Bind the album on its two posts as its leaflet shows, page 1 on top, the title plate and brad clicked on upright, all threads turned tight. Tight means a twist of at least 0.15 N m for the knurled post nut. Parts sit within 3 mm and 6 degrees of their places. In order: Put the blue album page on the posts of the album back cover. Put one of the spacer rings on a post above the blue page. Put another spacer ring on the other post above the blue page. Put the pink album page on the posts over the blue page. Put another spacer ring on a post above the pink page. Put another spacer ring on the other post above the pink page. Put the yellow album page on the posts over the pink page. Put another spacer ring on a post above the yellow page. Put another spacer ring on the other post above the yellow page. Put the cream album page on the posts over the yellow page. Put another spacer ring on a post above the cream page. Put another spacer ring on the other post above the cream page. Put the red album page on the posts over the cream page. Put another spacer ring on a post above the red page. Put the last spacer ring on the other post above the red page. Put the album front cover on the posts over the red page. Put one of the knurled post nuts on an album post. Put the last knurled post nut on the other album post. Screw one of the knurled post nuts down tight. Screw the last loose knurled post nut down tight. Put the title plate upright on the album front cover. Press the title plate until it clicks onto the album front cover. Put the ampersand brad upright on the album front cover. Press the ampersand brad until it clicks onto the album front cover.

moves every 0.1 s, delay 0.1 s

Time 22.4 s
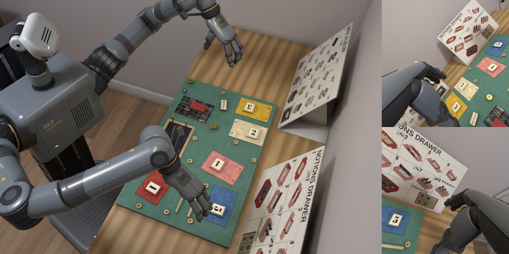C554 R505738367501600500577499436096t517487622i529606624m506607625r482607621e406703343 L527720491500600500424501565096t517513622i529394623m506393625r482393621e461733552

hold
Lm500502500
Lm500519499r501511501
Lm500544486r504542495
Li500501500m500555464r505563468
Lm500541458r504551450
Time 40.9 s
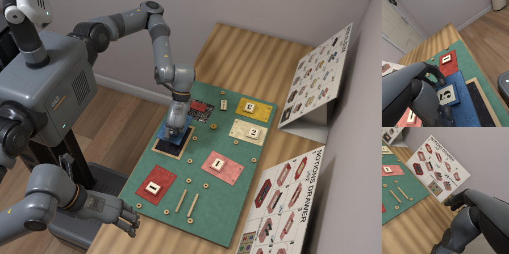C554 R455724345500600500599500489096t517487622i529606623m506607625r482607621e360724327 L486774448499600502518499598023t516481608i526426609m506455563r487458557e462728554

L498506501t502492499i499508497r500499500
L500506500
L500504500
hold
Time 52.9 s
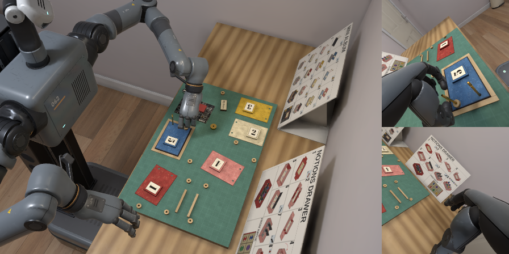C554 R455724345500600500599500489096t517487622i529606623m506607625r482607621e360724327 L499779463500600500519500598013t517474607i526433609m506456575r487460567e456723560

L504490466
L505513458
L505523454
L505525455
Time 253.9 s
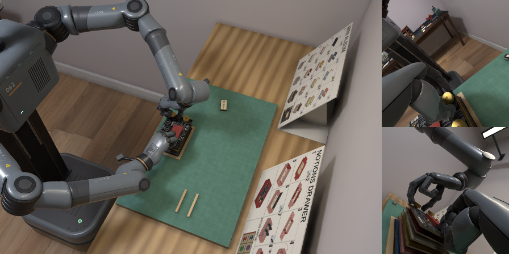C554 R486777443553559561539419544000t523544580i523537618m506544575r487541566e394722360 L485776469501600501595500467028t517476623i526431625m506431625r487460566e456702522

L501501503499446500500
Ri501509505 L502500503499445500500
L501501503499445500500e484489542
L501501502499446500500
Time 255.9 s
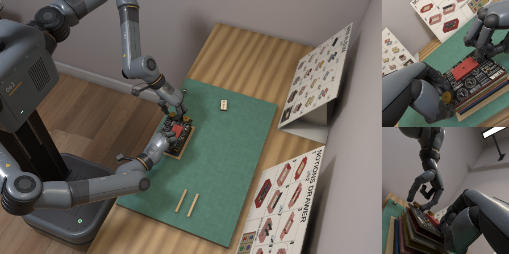C554 R486777443553559561539419544000t523544580i523537618m506544575r487541566e394722360 L484776469500600500404500528028t517476623i526431625m506431625r487460566e436694560

L502501500500445500500
L502500500500445500500
L501501500501445500500e524509454
L501501500501447500500t500497500i500504500m500504500
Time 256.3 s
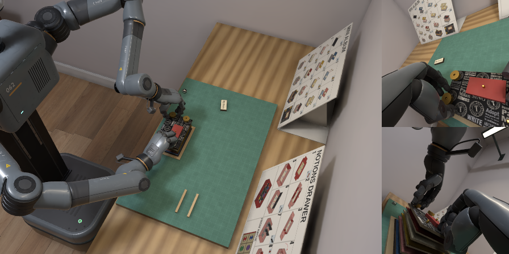C554 R486777443553559561539419544000t523544580i523537618m506544575r487541566e394722360 L485776469501600499415500448028t517476623i526431625m506431625r487460566e448698545

L501501500500454501500t500495500i500505500m500505500
L500502501500464501500i500505500m500505500e507506477
Ri501510505 L501501501501480501500t500501500i500501500m500501500
Lt500498499i500502499m500502499r500500499
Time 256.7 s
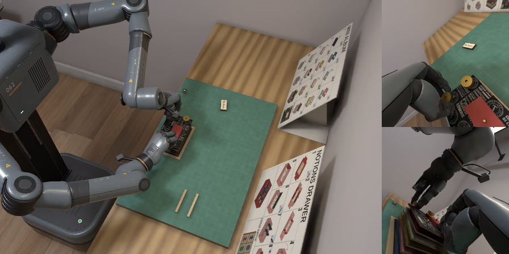C554 R486777443553559561539419544000t523544580i523537618m506544575r487541566e394722360 L485776469501600500461500408020t517471623i525434625m506435625r487460566e454702531

L500500501t501493498i500505498m500504498r500500497
Lt501487497i499507498m500506497
L501500501500504500500t501488497i499507498m500506498r500500497
L501500501500517500500t501488497i499509498m500506498r500500497
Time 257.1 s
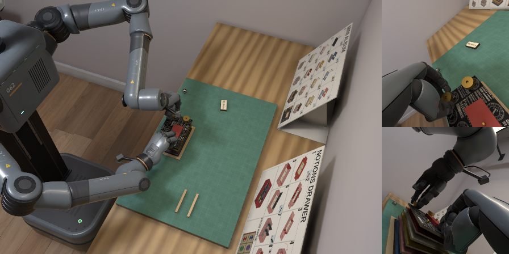C554 R486777443553559561539419544000t523544580i523537618m506544575r487541566e394722360 L485776469500600500463500407017t517469623i525435624m506436624r487460564e454702529

L501500502499531500500t501491497i499508498r500500497
L501500502499544500500t501494499i499507499m500504499r500500497
L501501502500551500500t501493498r500500497e485488536
L501501502500553501500t501490497i499507498m500504498
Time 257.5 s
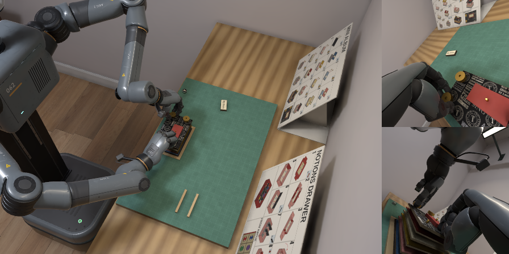C554 R486777443553559561539419544000t523544580i523537618m506544575r487541566e394722360 L485776469501600500420500440017t517470623i525436625m506437624r487460560e451700538

L501501502500554501500t501488497r500499498
L501501503500555500500t500489497
L501501503500555500500t500490497i500506498m500503499r500499499
L501501503499554501500e475488525
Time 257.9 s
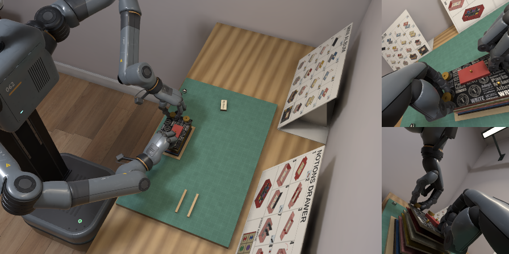C554 R486777443553559561539419544000t523544580i523537618m506544575r487541566e394722360 L484776469500600501402500518016t517469623i525436625m506437624r487459558e441696555

L501501503499551501500t500489497i499507498m500504499r500499499
L502501503499541501500i499508498m500505498e491486505
L502501503499531501500t501489497m500506498r500499499
L502501502499526501500
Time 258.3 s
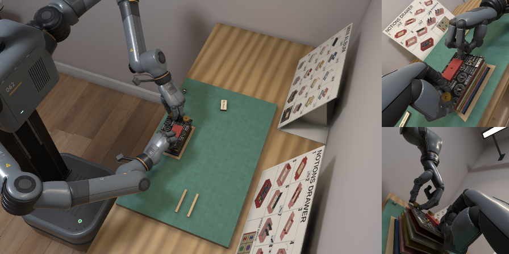C554 R486777443553559561539419544000t523544580i523537618m506544575r487541566e394722360 L484776469500600501436500577016t517469623i525435625m506437624r486458557e433690562

L503500502500526501500
L503500502500525500500
L503501502500524500500e506501494
L503501502501525500500t499490497m500504499
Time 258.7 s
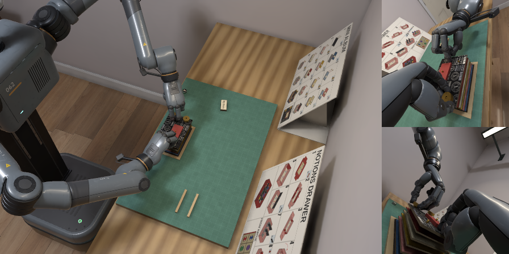C554 R486777443553559561539419544000t523544580i523537618m506544575r487541566e394722360 L484776469500600500470500595016t518469623i525435625m506438624r486457556e435685559

L502501502501525500500
L502501502501531500500t499491498i499507498m500503499
L502501502501540501500
L502501502500547501500t499492498i500506498e522517475
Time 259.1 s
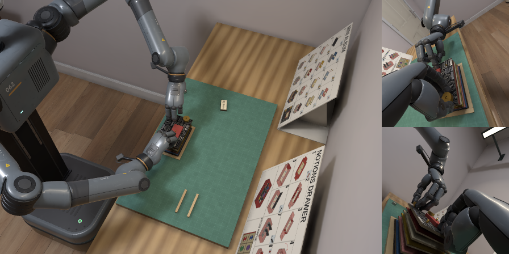C554 R486777443553559561539419544000t523544580i523537618m506544575r487541566e394722360 L485776469501600501514499599016t517469623i525435625m506437624r486457556e439689556

L502501502500552501500t499493498m500502499
L502502501501554501500t499494498i500505499
L502502501501555501500e522514457
L502501501501555501500t500493498
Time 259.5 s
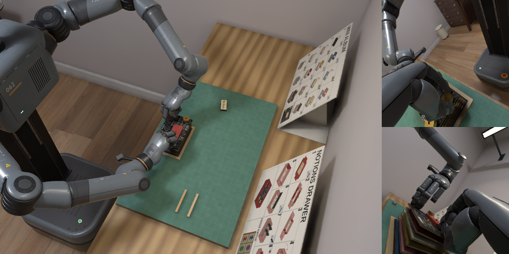C554 R486777443553559561539419544000t523544580i523537618m506544575r487541566e394722360 L485776469501600499580500560017t517470623i525436625m506437624r486457556e448697543

L501501501502555501500t500491498i500506498m500503499
L501501501502555500500e511508462
L501501501501555500500t500490497i500507498m500504499
L501501500501552500500t500494498i500504499m500502499e503500477
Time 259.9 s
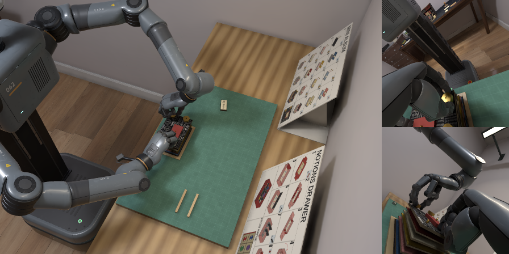C554 R486777443553559561539419544000t523544580i523537618m506544575r487541566e394722360 L485776469500600499598499481016t517470623i525436624m506437624r486457556e455701526

L501501500502545500500t500499500i500501500m500501500
L501500500502534500500t500501500i500499500m500499500
L501500501501517500500t500502500i500499500m500498500
Lt500502500i500498500m500497500
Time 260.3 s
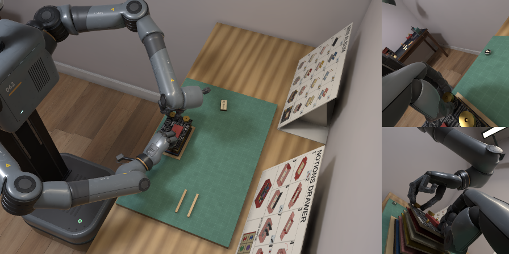C554 R486777443553559561539419544000t523544580i523537618m506544575r487541566e394722360 L485776469499600500571500430019t517471623i525434625m506437624r486457556e456701519

Lt500503500i500498500m500497500
Li500497500m500497500
Lt500502500i500498500m500497500r500501502
L501501502500495500500t500502500m500497500r500502506
L501502502500480499500r500503507e500499502
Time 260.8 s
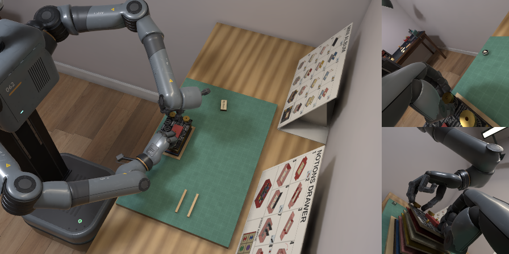C554 R486777443553559561539419544000t523544580i523537618m506544575r487541566e394722360 L485776469500600500571500429025t517474623i526431625m506433624r486458557e456701519

L502502502500465499500r500501506
L502500503499454500500r500500505
L501501504499448500500e496499525
L501501503499446500500e493495531
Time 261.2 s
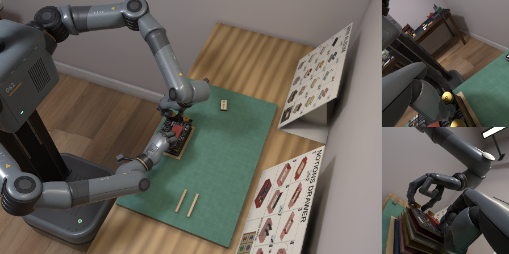C554 R486777443553559561539419544000t523544580i523537618m506544575r487541566e394722360 L485776469501600501592499460028t517475623i526431625m506431624r487460564e455702523

L501500502499446500500
L501500502499446500500e486490540
L501501503499446500500
L501501503499446500500e478484541
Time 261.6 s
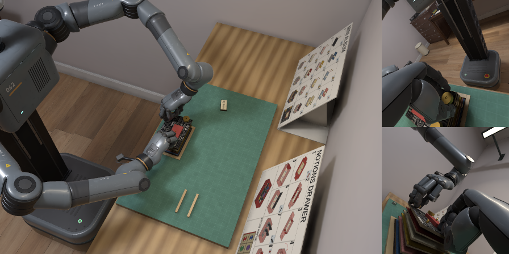C554 R486777443553559561539419544000t523544580i523537618m506544575r487541566e394722360 L485776469501600501587499549028t517475623i526431625m506431624r487460566e451699538

L501501503499447500500
L501500502499450499500
L500500501499453499500e478481524
L500501500498462499500
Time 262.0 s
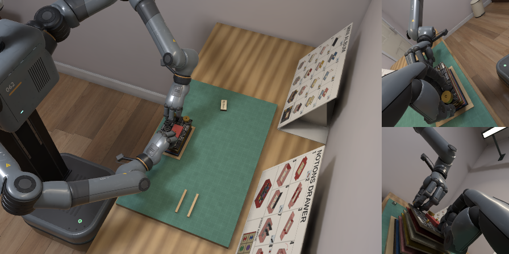C554 R486777443553559561539419544000t523544580i523537618m506544575r487541566e394722360 L485776470500600502525498597028t517475623i526431625m506431624r487460566e441692553

L500500500498472499500e488484508
L500501501499476499500
L500501501500476500500
L499501501500476501500e493503509
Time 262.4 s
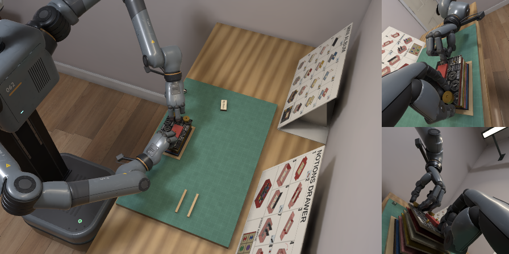C554 R486777443553559561539419544000t523544580i523537618m506544575r487541566e394722360 L485776470501600501476499597028t517475623i526431625m506431624r487460566e436685558

L500501501499475500500
L500501501499474499500
L501501501499474500500
L502501500500469500500
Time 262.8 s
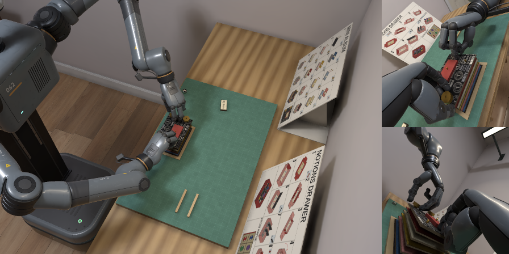C554 R486777443553559561539419544000t523544580i523537618m506544575r487541566e394722360 L484776470500600501441499581028t517475623i526431625m506431624r487460566e433688562

L502501500500458499500
L501500499499451499500
L502500499499447499500e524507475
L502501499500445500500
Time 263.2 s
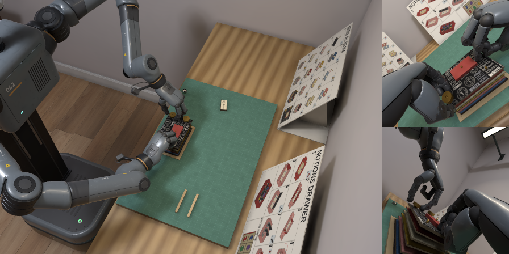C554 R486777443553559561539419544000t523544580i523537618m506544575r487541566e394722360 L484776469500600500406500534028t517475623i526431625m506431624r487460566e437693559

L503501500500445500500e528505459
L502501500500446500500
L501500500500446500500
L501501501501448501500t500497500i500505500m500504500e517508460
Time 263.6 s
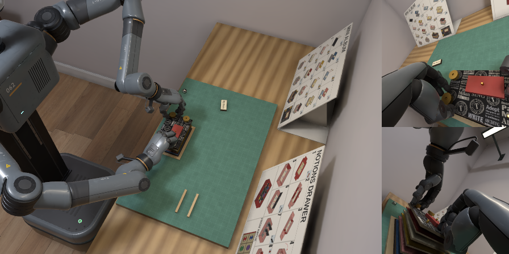C554 R486777443553559561539419544000t523544580i523537618m506544575r487541566e394722360 L485776469501600499412500453028t517475623i526431625m506431624r487460566e448696543

L501501501501455501500
L501500500501467501500t500496501i500505500m500504501
L500501501500483501500m500503501
Lt500501500m500500499
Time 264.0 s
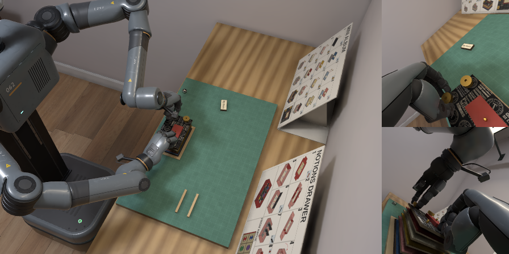C554 R486777443553559561539419544000t523544580i523537618m506544575r487541566e394722360 L485776469501600500459500409021t517472623i525435625m506434625r487460566e454700530

Lt500498499m500502499
hold
L501501501500506500500t500497499i500503499m500501500
L501501501500520500500t500493499i500506499m500503499r500500498
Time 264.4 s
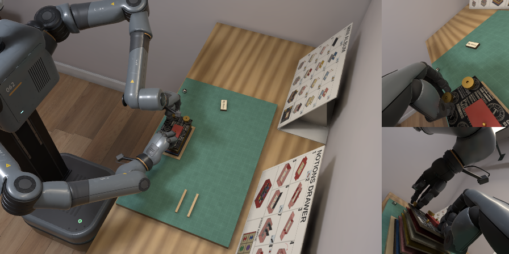C554 R486777443553559561539419544000t523544580i523537618m506544575r487541566e394722360 L485776469500600500463500407019t517471623i525435625m506436624r487460566e454701529

L501500501500534500500t501488497i499508498m500505498r500500497e493490521
L501500501500546501500t501490498
L501501502500552501500r500500497
L500501502500554500500m500503499r500500497e479491542
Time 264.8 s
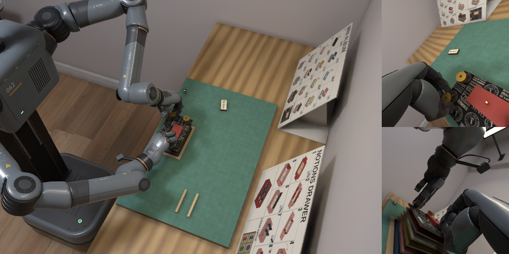C554 R486777443553559561539419544000t523544580i523537618m506544575r487541566e394722360 L485776469500600500424500435017t517470623i525436625m506437624r487459564e451698537

L500501502500554500500t501491498i500506498
L501501502499554501500t501493498i500505498m500502499r500500497
L501501503499555501500t501495499i500504499m500501500e471491536
L501501503500554501500r500499498
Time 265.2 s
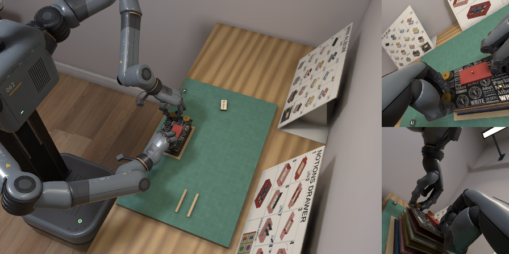C554 R486777443553559561539419544000t523544580i523537618m506544575r487541566e394722360 L484776469500600501400500501017t517470623i525436625m506437624r487459561e440694555

L501501503500549501500t501494498i500506498m500502499r500499498e484487514
L501501503499538501500
L502501502498529501500t500495499r500499499
L502501502499525501500t500492498i499508498m500504498
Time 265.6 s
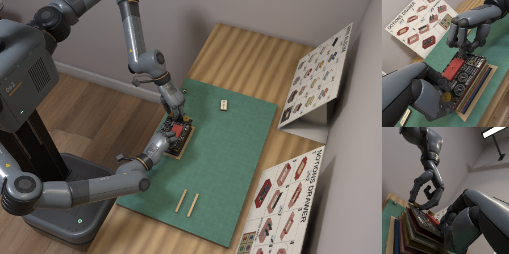C554 R486777443553559561539419544000t523544580i523537618m506544575r487541566e394722360 L484776469500600501433499575017t517470623i525435625m506436624r487458558e433689562

L502500502500524500500t501487497i499510498m500506498
L503500502500524500500t501486496r500499499
L503500502500524500500e507499492
Ri501509505 L502501502501524500500t501490498i499507498m500503499e507511497
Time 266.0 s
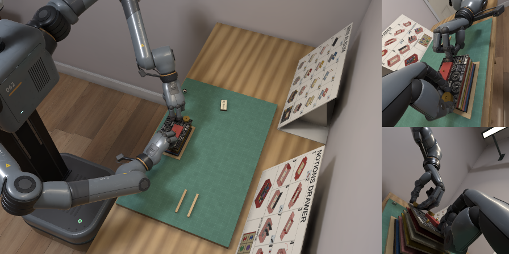C554 R486777443553559561539419544000t523544580i523537618m506544575r487541566e394722360 L484776469500600500466500594016t517469623i525436625m506437624r486457557e435685558

L502501502501524501500t501492498m500502499
L502501503501529501500t500495499i500505499m500501500e510522496
L502502503501540501500t500497499i500504499
Ri501510505 L502502502500549501500t499499500m500499500r500501502
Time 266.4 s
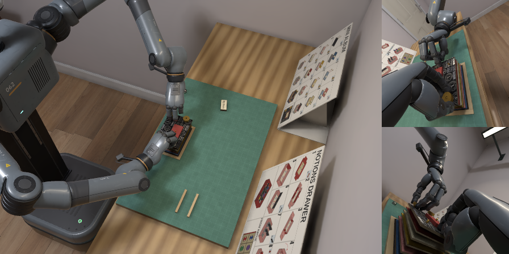C554 R486777443553559561539419544000t523544581i523537619m506544575r487541566e394722360 L485776469501600501504499600017t517470623i525435625m506437624r486457557e438691557

L502502502500554501500i500504499r500502503e525517466
Ri501511505 L502502502501555501500t499499500i500503499r500502504
L502502502501555501500t500498499r500501503
Ri501511505 L502502502501555501500i500504499r500500502e519513456
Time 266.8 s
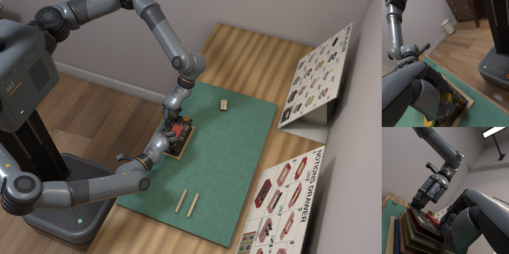C554 R486777443553559561539419545000t523544581i523537619m506544575r487541566e394722360 L485776469501600499566500575019t517471624i525435625m506436624r487458559e448699544

Ri501512505 L502501501501554500500t500496499m500501500
L501501501502555500500t500493498i500505499m500503499e510502461
L501501501502555500500t500489497i499507498m500505498r500499498
L502500501502552500500t500493498i500504499m500503499r500500499e504499475
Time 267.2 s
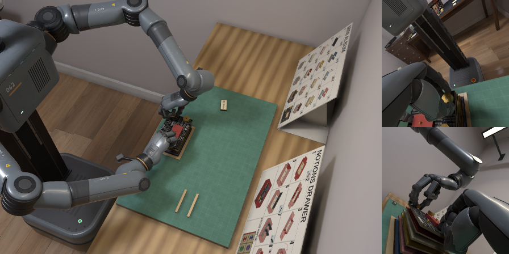C554 R486777443553559561539419545000t523544580i523537618m506544575r487541566e394722360 L485776469500600499600500491018t517471623i525437625m506436624r487459561e455703527

Ri501511506 L501500501501545500500t500499500i500500499m500499500
Ri501510506 L501500501501534500500t500502500i500499500m500498500r500501501
Ri501510505 L501500501501517499500t500502500i500498500m500497500r500500501
L501501501501505499500t499502500i500498500m500497500
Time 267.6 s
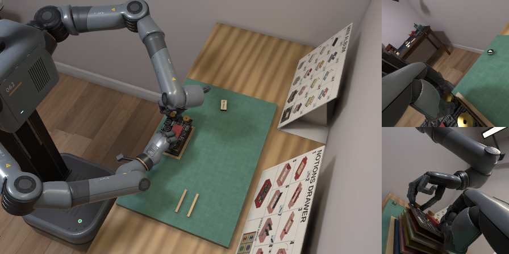C554 R486777443553559561539419544000t523544580i523537618m506544575r487541566e394722360 L485776469499600499573500432019t518471623i525435625m506436624r487459561e456703520

L502501502t499503500i500497500m500497500
Li500497500m500497500
L502501502500494500500t500502500i500497500r500501502
L501501502500480500500r500501504e500500502
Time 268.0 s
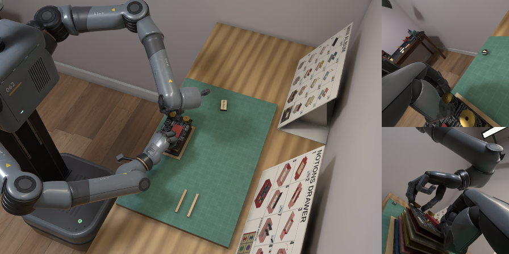C554 R486777443553559561539419544000t523544580i523537618m506544575r487541566e394722360 L485776469500600500570500429026t517474623i525432625m506432624r487459561e456703520

Ri501509505 L501501503500467500500
L502500503500456500500t500501500r500500503e497498514
L502501503499450500500
L501501503499448500500
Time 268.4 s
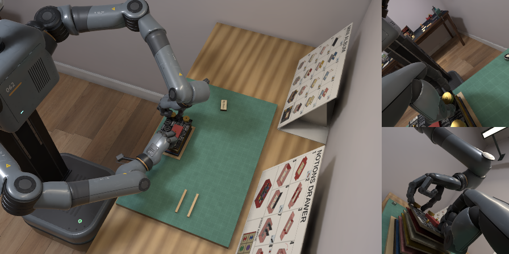C554 R486777443553559561539419544000t523544580i523537618m506544575r487541566e394722360 L485776469500600501595500468028t517475623i526430625m506431624r487460565e455703523

L501501503499447500500r500500501e491494535
L501500502499447500500
Ri501509505 L501500502499447500500
L501500502499447500500e480485540
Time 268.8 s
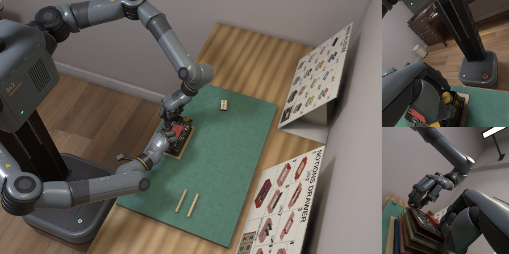C554 R486777443553559561539419544000t523544580i523537618m506544575r487541566e394722360 L485776469500600501589499546028t517476623i526430625m506431624r487460567e451700537

L500500502499448499500
L500501502499448499500
L500501502499452499500e477483527
L500500501499462500500
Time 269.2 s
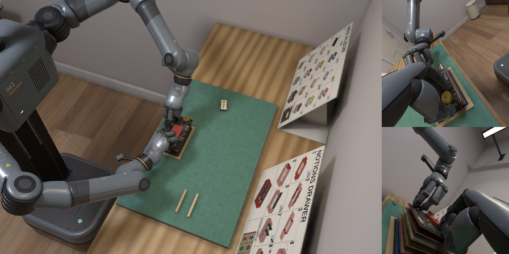C554 R486777443553559561539419544000t523544580i523537618m506544575r487541566e394722360 L485776470500600501529499596028t517476623i526431625m506431624r487460567e442694553

Ri501510505 L500500500499470500500e488482508
L501501501499473499500
L501500501499474499500
Ri501511505 L499501501499475500500
